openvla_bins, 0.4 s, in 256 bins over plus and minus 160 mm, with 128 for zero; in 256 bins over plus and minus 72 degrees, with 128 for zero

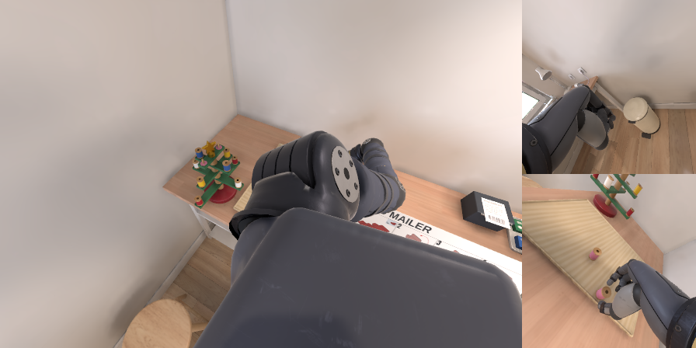R 301 14 897, 1 62 79, -96 -22 18, 21, tips 15 22 124, 15 72 125, 6 43 74, -10 40 66, -22 39 60. L -405 701 299, -25 62 74, 96 8 27, 0, tips 21 -44 80, 18 -48 125, 6 -43 74, -10 -40 66, -22 -39 60. Base. Head -71 52. Camera 786, 0 -61 -79

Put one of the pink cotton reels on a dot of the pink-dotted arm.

123 133 149 128 127 129 57 128 128 128 128 128 128 128 128 128 128 128 128 128 128 128 128 128 128 128 128 128 0 128 128 128 128 128 128 128 128 128 128 128 128 128 128 128 128 128 128 128 128
